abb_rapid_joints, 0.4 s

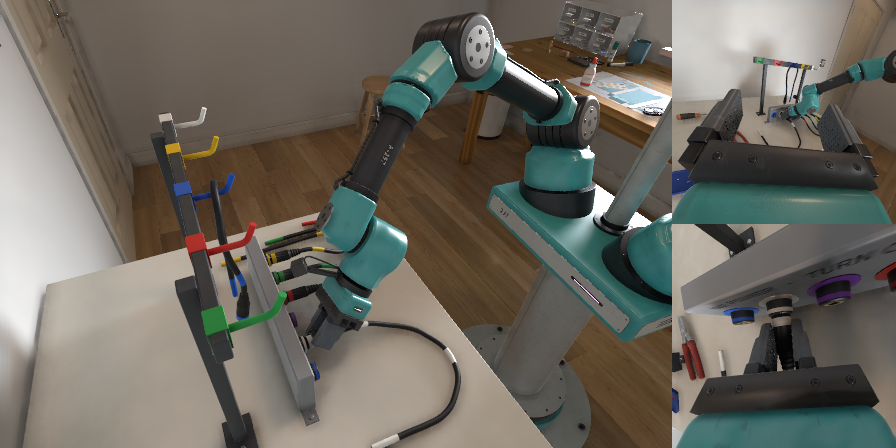R joints -18 60 78 109 -12 81, 754 90 60, 64 27 -72, 7 -95 -30, 21. L joints 56 3 135 96 93 24, 348 406 339, 85 -46 28, -47 -88 0, 94. Camera 864 480 665, -25 -72 -65, -94 33 1
T_ROB_R: MoveAbsJ [-18.5,60.4,77.6,108.9,-11.8,80.6], vmax, fine, tool0;
T_ROB_R: g_MoveTo 20.7;
T_ROB_L: MoveAbsJ [56.0,2.9,135.0,95.7,92.8,24.2], vmax, fine, tool0;
T_ROB_L: g_MoveTo 94.0;

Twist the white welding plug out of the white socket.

T_ROB_R: MoveAbsJ [-22.4,62.4,73.9,105.8,-27.8,74.5], vmax, fine, tool0;
T_ROB_R: g_MoveTo 0.1;
